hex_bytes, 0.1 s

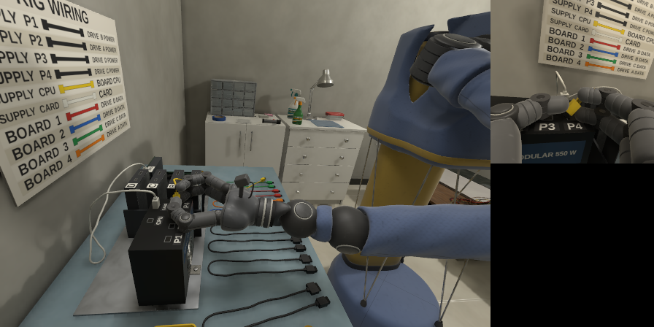R -132 264 395, -99 -4 14, 14 -11 98, 9, tips 0 -16 158, 15 16 160, -15 15 160. Base. Camera 1231, 3 41 91, 100 -7 0

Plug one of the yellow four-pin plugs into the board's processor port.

800800800800800800F9B80082D7E88007E47EE8007EC7F5800800800
